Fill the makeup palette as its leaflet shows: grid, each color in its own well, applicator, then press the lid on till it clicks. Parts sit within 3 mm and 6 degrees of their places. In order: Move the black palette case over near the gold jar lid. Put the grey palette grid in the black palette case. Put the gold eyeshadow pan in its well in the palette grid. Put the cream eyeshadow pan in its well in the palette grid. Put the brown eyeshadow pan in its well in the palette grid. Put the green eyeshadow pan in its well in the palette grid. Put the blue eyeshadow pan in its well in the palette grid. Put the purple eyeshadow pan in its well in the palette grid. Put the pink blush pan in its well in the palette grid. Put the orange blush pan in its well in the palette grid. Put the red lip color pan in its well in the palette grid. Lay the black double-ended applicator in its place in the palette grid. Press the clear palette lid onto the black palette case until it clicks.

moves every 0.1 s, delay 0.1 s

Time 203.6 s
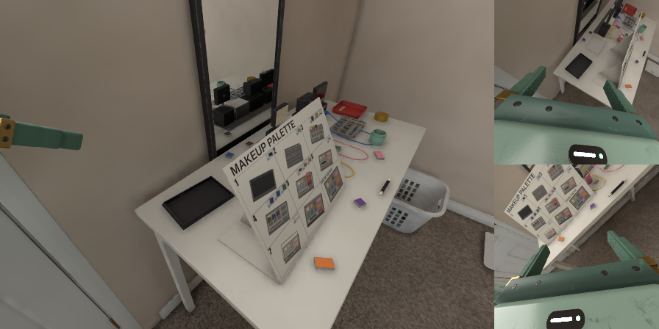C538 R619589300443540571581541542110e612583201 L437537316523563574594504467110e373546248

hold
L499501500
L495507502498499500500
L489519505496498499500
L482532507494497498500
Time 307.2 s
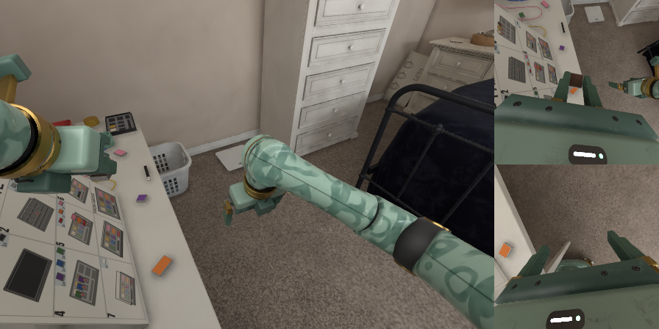C538 R504612347488596527592500540110e573585304 L445558323497576565600500505025e383540263

hold
hold
hold
L500500499
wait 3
B500499502
B501495507
B503489514
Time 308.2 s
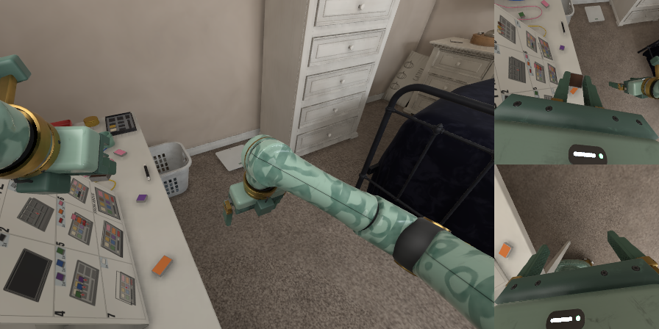C538 R504612347488596527592500540110e573585304 L445558323497576565600500505025e382540263

B505483523
B506477531
L501500500 B507472538
B509466545
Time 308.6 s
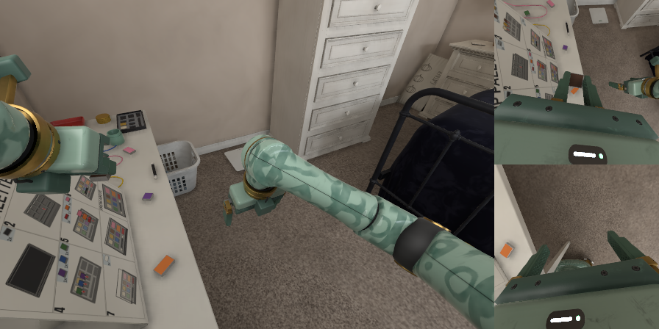C538 R504612347488596527592500540110e573585304 L445558323497576565600500505025e383540263

B511461552
B513457558
B514453563
B515449569
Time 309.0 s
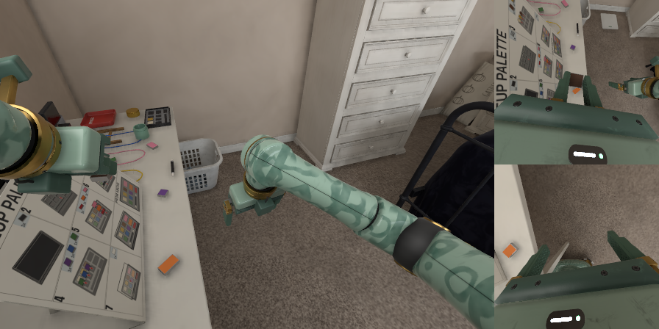C538 R504612347488596527592500540110e573585304 L445558323497576565600500505025e382540263

B516446573
B517443577
B518441580
B519440582
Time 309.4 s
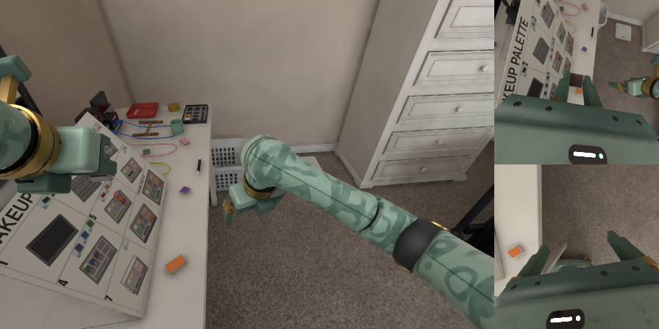C538 R504612347488596527592500540110e573585304 L445558323497576565600500505025e383540263

B520438584
B520437585
B519438584
B519439583
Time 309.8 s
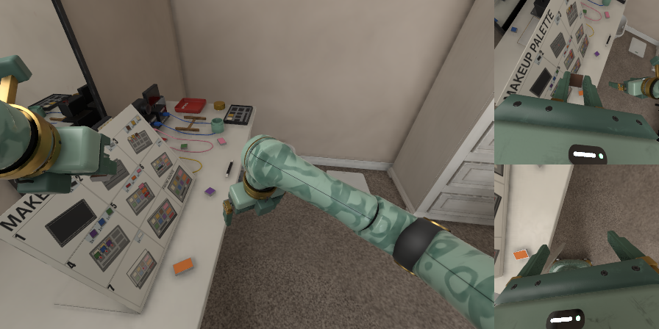C538 R504612347488596527592500540110e573585304 L445558323497576565600500505025e382540263

B519440582
B519441580
B518444576
B516446573
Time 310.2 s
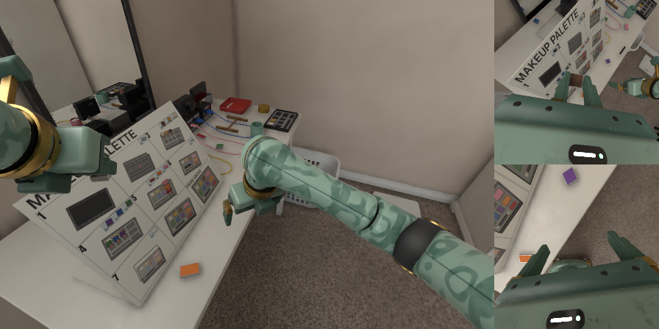C538 R504612347488596527592500540110e573585304 L445558323497576565600500505025e382540263

B515449568
B514454562
B512458557
B510462551
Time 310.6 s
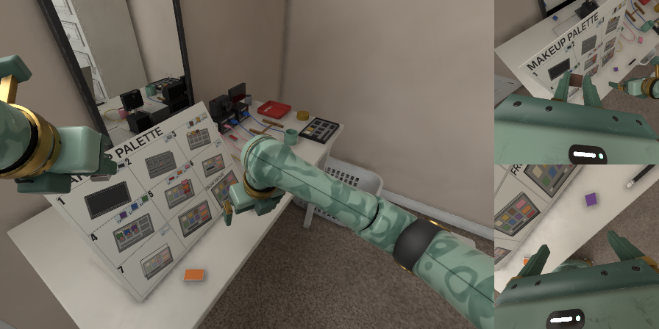C538 R504612347488596527592500540110e573585304 L445558323497576565600500505025e382540263

B509467544
B508472537
B506478530
B504484522
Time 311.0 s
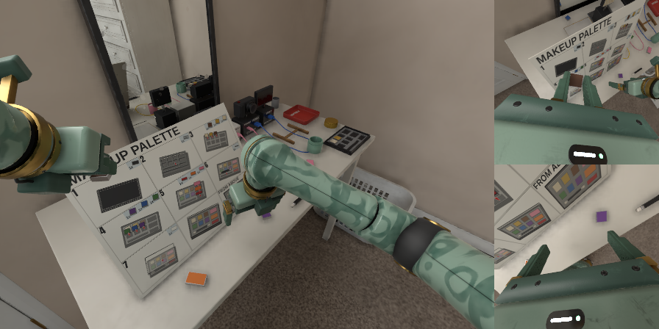C538 R504612347488596527592500540110e573585304 L445558323497576565600500505025e382540263

B503489514
hold
B501498501
B501498500
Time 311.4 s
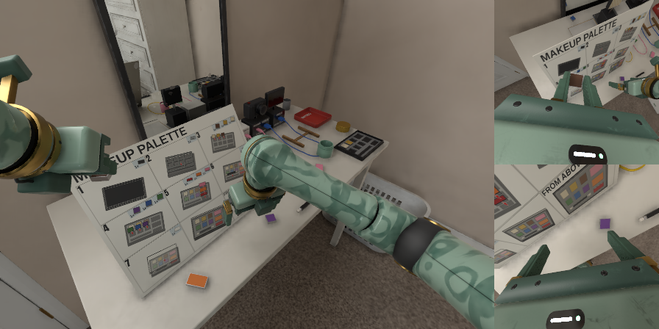C538 R504612347488596527592500540110e573585304 L445558323497576565600500505025e382540263

B503495500
B505492500
B506490500
B507488499
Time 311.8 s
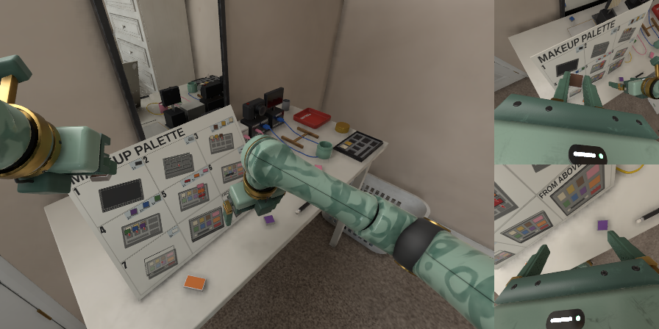C538 R504612347488596527592500540110e573585304 L445558323497576565600500505025e383540263

B509486500
B510484500
B511482500
B513479500
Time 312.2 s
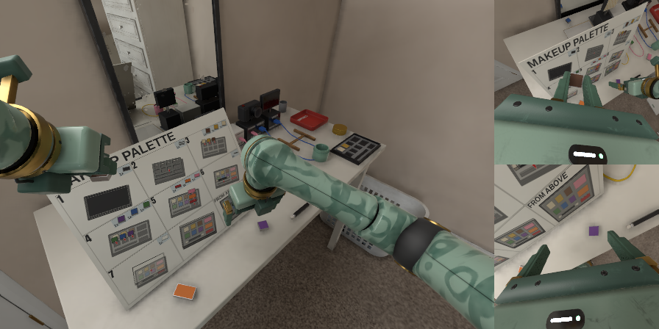C538 R504612347488596527592500540110e573585304 L445558323497576565600500505025e383540263

B514477500
B515475500
B516473499
B517472499
